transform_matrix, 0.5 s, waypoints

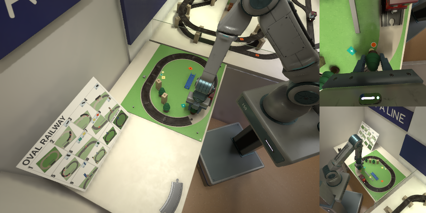R 365 -175 835, 1 0 -100, -77 64 0, 41. Base. Camera 689 192 1617, -16 -48 -86, -96 28 2
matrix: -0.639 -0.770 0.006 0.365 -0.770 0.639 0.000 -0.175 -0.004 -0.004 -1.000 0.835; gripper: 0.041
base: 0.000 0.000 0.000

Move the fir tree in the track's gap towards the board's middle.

matrix: -0.639 -0.770 0.006 0.378 -0.770 0.639 0.000 -0.205 -0.004 -0.005 -1.000 0.863; gripper: 0.034
